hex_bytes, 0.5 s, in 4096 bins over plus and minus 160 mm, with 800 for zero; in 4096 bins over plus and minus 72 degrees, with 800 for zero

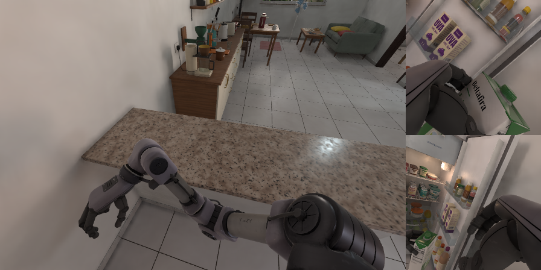R -256 469 130, -16 87 -47, -77 -41 -49, 36, tips 15 21 125, 23 73 125, 5 72 125, -11 40 66, -27 38 59. L -358 750 -152, -61 11 79, 79 2 61, 83, tips 15 5 125, 25 -93 125, 5 -93 126, -15 -94 122, -37 -88 109. Base. Camera 1517, 0 70 72, 100 0 0

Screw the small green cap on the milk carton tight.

8008008008008008009F680080080080080080080080080080080080080080080092D2B371AAA47EC7AA49A8008008008008067F480080080080080C808800800800800800800
